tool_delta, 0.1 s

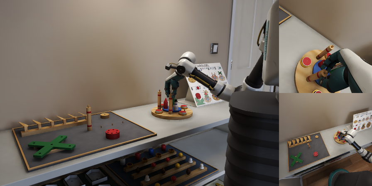R 174 258 1201, 0 100 1, -47 -1 88, 18, tips 15 29 125, 24 63 126, 6 62 126, -9 40 58, -21 39 53. Base. Camera 1205, 0 20 98, 100 0 0

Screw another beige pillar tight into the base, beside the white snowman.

R501500500500500443503t500500500i500502500m500502500r500500502l500500502 B500500500
